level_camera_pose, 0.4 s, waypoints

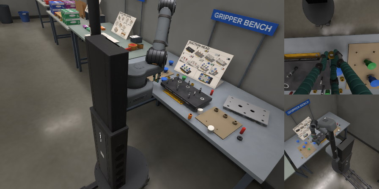R 170 669 1119, 0 100 0, -97 0 23, 24. Base. Camera 748, 5 59 80, 100 -8 0
R542667530500600500403500523024 B500500500

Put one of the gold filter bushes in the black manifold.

R555656522500600500403500523018
